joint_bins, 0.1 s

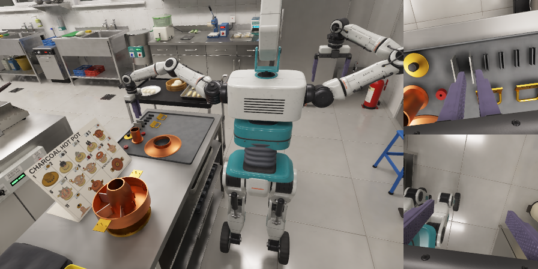R joints -16 115 54 118 -50 106 -131, 300 -309 329, 0 0 -100, 0 -100 0, 128. L joints 116 53 106 47 52 75 -7, 203 795 98, 0 0 -100, 100 -6 0, 18. Torso joints 377. Base. Camera -1010 -8 859, 78 25 -57, 24 -97 -8

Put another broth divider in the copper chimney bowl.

128 128 128 128 128 128 128 255 123 130 133 125 129 126 129 36 128 128 128 128
